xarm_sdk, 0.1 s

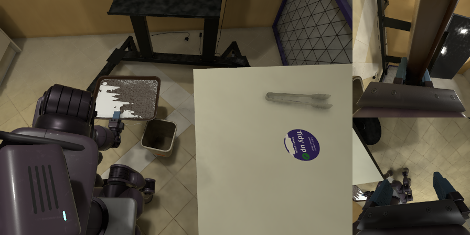R 628 -367 973, 0 1 -100, 0 -100 -1, 94. L 36 581 438, 5 100 2, 0 -2 100, 22. Camera 467 -10 1537, -6 46 -89, 100 1 -7
right.set_servo_cartesian([627.8, -366.7, 973.2, -179.6, 0.3, 0.1])
right.set_gripper_position(850)
left.set_servo_cartesian([35.6, 581.2, 438.3, 88.7, 0.2, 177.3])
left.set_gripper_position(198)

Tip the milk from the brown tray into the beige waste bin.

right.set_servo_cartesian([627.9, -367.0, 973.2, -179.6, 0.2, 0.1])
left.set_servo_cartesian([35.2, 581.2, 440.5, 87.6, 0.4, 177.3])
left.set_gripper_position(3)
